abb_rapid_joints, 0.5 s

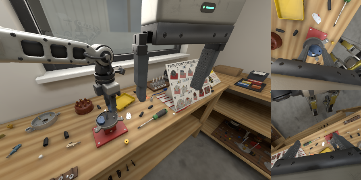R joints 153 42 -100 116 -34 99 -105, 244 -136 331, 0 0 -100, 0 100 0, 110. L joints 120 6 -114 81 -56 77 -2, 445 -19 152, 0 -1 -100, -92 -39 0, 44. Torso joints 376. Base. Head -18 31. Camera 126 -28 413, 82 -26 -51, -31 -95 0
T_ROB_R: MoveAbsJ [152.6,41.7,-99.7,116.3,-34.0,99.2,-104.8], vmax, fine, tool0;
T_ROB_R: g_MoveTo 110.0;
T_ROB_L: MoveAbsJ [120.2,5.5,-113.6,81.0,-56.1,77.0,-1.9], vmax, fine, tool0;
T_ROB_L: g_MoveTo 44.0;
Set_torso [376.2];
Set_base [0.0,0.0,0.0];
Set_head [-17.8,30.9];

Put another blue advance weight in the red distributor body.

T_ROB_L: MoveAbsJ [117.7,5.0,-115.1,81.8,-58.0,74.1,-0.5], vmax, fine, tool0;
T_ROB_L: g_MoveTo 34.0;
